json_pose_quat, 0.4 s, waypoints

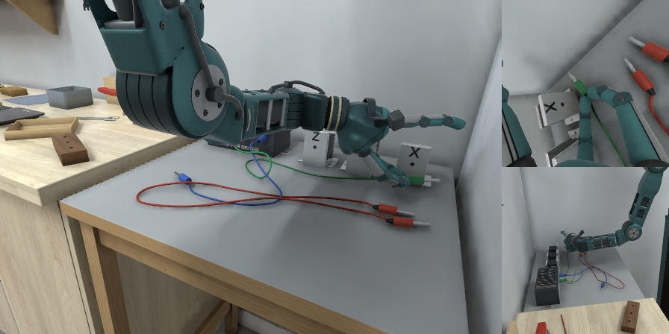R 494 -249 44, 22 -69 -70, -21 66 -72, 74, tips 0 -116 131, 10 6 152, -7 4 149. Base. Camera -91 -218 271, 84 38 -39, 42 -91 1
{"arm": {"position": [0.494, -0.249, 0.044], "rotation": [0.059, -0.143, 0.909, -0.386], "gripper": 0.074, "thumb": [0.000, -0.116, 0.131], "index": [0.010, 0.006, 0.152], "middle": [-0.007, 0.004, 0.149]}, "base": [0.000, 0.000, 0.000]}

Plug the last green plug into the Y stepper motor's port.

{"arm": {"position": [0.490, -0.245, 0.082], "rotation": [0.085, -0.297, 0.835, -0.456], "gripper": 0.059, "index": [0.004, 0.003, 0.149], "middle": [-0.001, 0.000, 0.144]}}
